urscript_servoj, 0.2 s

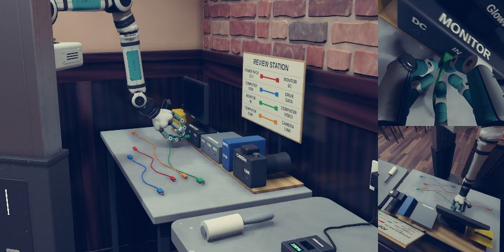R joints 24 77 95 37 -39 101, 574 -334 53, 40 -60 -69, -91 -36 -22, 25, tips 0 -21 146, 19 -6 145, 11 16 145, -12 16 145, -18 -6 145. Torso joints 872. Base. Camera -1182 -823 550, 94 24 -24, 25 -97 -1
servoj([0.4211, 1.3393, 1.6537, 0.6476, -0.6826, 1.7590])
rq_move(215)
set_thumb([0.000, -0.021, 0.146])
set_index([0.019, -0.006, 0.145])
set_middle([0.011, 0.016, 0.145])
set_ring([-0.012, 0.016, 0.145])
set_little([-0.018, -0.006, 0.145])
set_torso([0.872])
set_base([0.000, 0.000, 0.0000])

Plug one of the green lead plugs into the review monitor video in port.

rq_move(210)
set_thumb([0.000, -0.021, 0.147])
set_index([0.020, -0.006, 0.147])
set_middle([0.012, 0.017, 0.147])
set_ring([-0.013, 0.017, 0.147])
set_little([-0.019, -0.007, 0.147])
set_base([0.000, 0.000, -0.0001])
